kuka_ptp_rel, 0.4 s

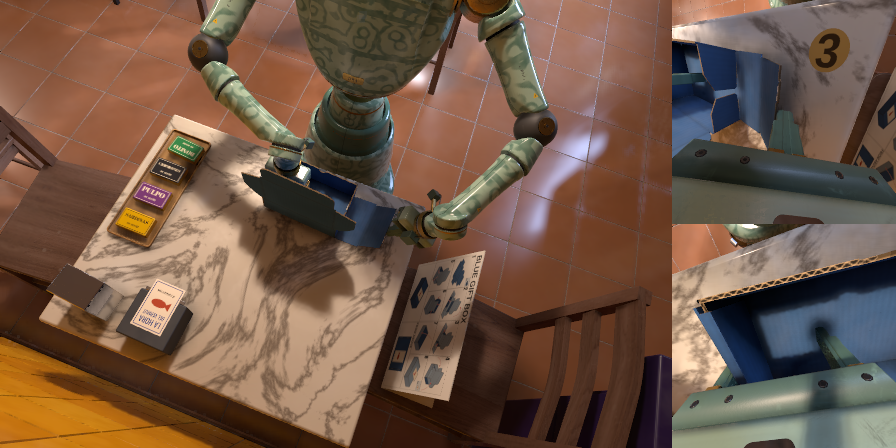R joints 64 20 -87 85 87 -93 100, 452 -72 764, 1 2 -100, 8 100 2, 85. L joints 56 48 -71 79 119 -73 27, 483 231 790, -5 -52 -85, 18 83 -52, 0. Torso joints 328. Base. Camera 979 150 1857, -40 -5 -92, -32 94 8

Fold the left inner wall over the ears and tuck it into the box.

R: PTP_REL {A1 -0.01, A2 0.00, A3 0.01, A4 -0.04, A5 0.01, A6 0.02, A7 -0.06}
R: GRIP(85.1)
L: PTP_REL {A1 0.98, A2 1.24, A3 1.01, A4 3.47, A5 4.69, A6 -0.37, A7 6.21}
L: GRIP(37.5)
